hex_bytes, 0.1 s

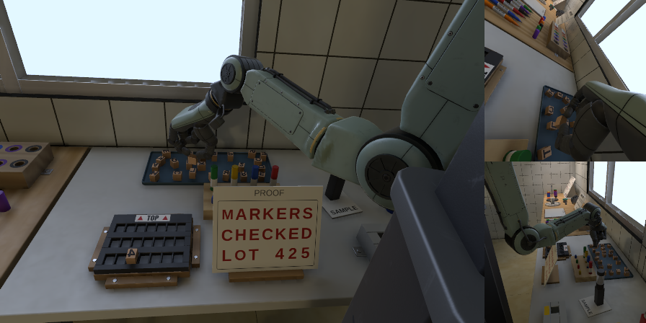R -93 399 638, 7 99 13, -93 1 38, 7, tips 22 37 129, 24 72 131, 8 53 76, -13 51 68. Base. Camera 470, 4 54 84, 100 -8 0

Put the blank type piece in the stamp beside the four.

92A8767B47DE80666AFFF800800800800800800800800800800800800800800800
